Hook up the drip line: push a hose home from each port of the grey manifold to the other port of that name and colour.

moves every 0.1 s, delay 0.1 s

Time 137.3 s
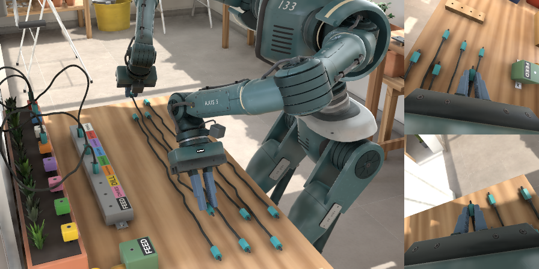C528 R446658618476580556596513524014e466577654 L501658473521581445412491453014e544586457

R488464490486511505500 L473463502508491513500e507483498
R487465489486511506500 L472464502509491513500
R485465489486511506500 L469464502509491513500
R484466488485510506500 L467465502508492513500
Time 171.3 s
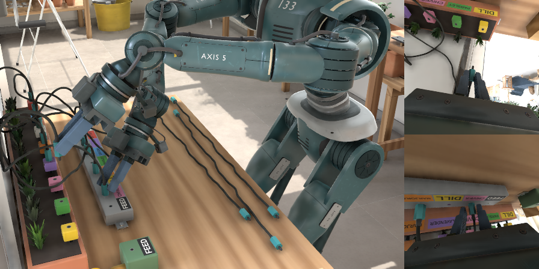C528 R446664493455571447576500435024e472595592 L439611443433571478530500405014e551577455

R511477527e485478526 L487498533
R512473538e484472534 L482498543
R512472544e484472541 L480501547e478493514
R511473548500500500500e487476545 L480503549e476493516
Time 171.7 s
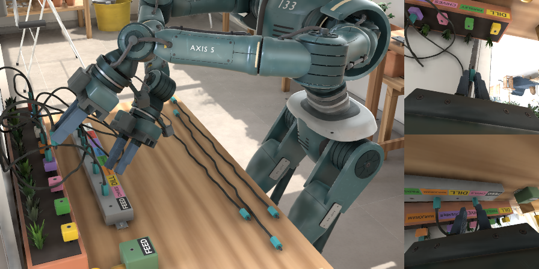C528 R451654506454571446576500435024e466585606 L434610457433571478530500405014e544575459

R508474549e490478547 L481508548e475495517
R507477549e493480548 L482515545
R506480546e497482544 L486525534
R505482542e500484540 L492537519
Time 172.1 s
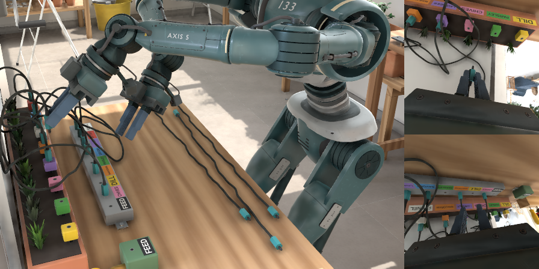C528 R454645523454571446576500435024e463579620 L427613474433571478530499405014e536574464

R503486535e502487534 L497543506
R502489529 L499540501
R502492522 L500533500
R501494515 L500527500
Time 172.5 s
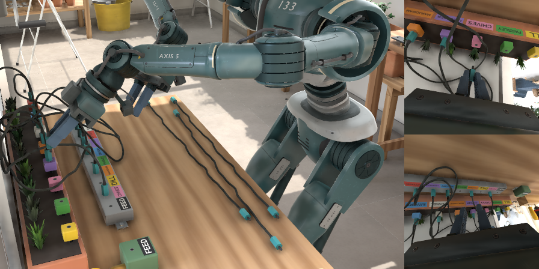C528 R456638540454571446576499435024e464573638 L425631479433571478530500405014e532582466

R500497508 L500519500
L500514500
L500507500
hold
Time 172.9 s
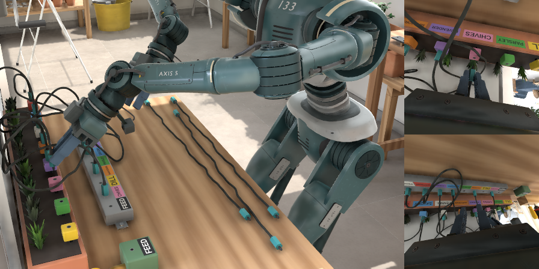C528 R457637543454571446576500435024e464572640 L425638479433571479530500405014e531585466

hold
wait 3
L500499499
hold
hold
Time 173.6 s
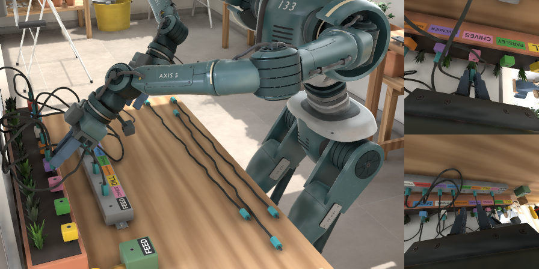C528 R457637543454571446576500435024e464572640 L425639479433571479530500405014e532585466

hold
L499504500
L499508500
L500510500
L500509500
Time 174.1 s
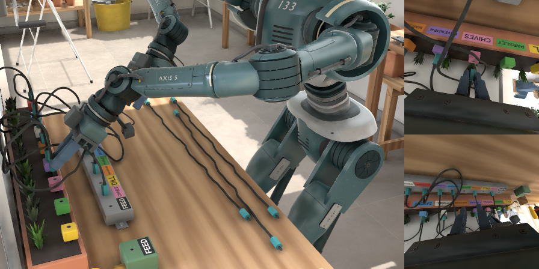C528 R457637543454571446576500435024e464572640 L425641479433571479530500405014e531587466

L500510500501500499500
L500511500
L500508501
hold
